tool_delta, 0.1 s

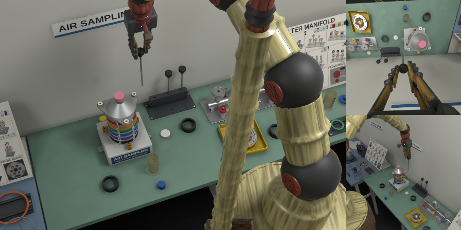R -101 1077 1130, -7 98 17, -94 0 -35, 26. Base. Camera 1500, 0 78 62, 100 -1 0

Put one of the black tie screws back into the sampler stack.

R535532476500501500491 B500500500
